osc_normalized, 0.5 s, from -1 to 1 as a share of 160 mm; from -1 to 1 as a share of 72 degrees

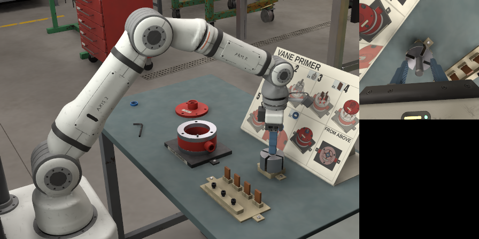R 649 -101 941, -1 0 -100, -63 -77 1, 48. Camera -119 -1048 1632, 40 80 -45, 88 -47 -4

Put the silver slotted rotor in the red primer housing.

[-0.003, -0.001, 0.001, 0.000, 0.000, 0.000, 1.00]
